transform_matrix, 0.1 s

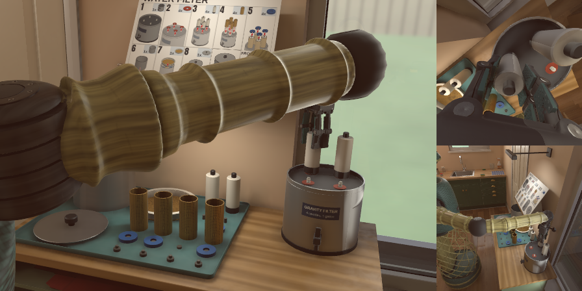R 956 -416 277, 0 0 -100, -72 -70 -1, 41. Base. Camera -293 -593 631, 89 33 -30, 36 -93 3
matrix: 0.697 -0.717 0.003 0.956 -0.717 -0.697 0.005 -0.416 -0.002 -0.005 -1.000 0.277; gripper: 0.041
base: 0.000 0.000 0.000

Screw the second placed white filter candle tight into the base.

matrix: 0.329 -0.944 0.004 0.956 -0.944 -0.329 0.004 -0.415 -0.002 -0.005 -1.000 0.276; gripper: 0.038
